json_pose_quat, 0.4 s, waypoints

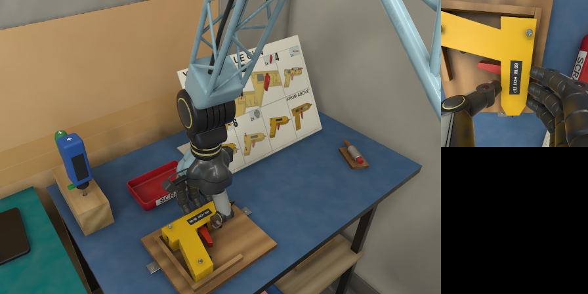R 673 -122 800, 4 -1 -100, 100 -8 4, 41, tips 0 -33 175, 30 32 178, 0 32 178, -30 32 178. Camera 233 230 1407, 59 -53 -60, -67 -74 -1
{"arm": {"position": [0.673, -0.122, 0.800], "rotation": [0.017, 0.735, 0.678, 0.014], "gripper": 0.041, "thumb": [0.000, -0.033, 0.175], "index": [0.030, 0.032, 0.178], "middle": [0.000, 0.032, 0.178], "ring": [-0.030, 0.032, 0.178]}}

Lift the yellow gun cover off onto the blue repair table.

{"arm": {"position": [0.673, -0.122, 0.808], "gripper": 0.026, "thumb": [0.000, -0.022, 0.172], "index": [0.030, 0.024, 0.177], "middle": [0.000, 0.025, 0.177], "ring": [-0.030, 0.026, 0.176]}}
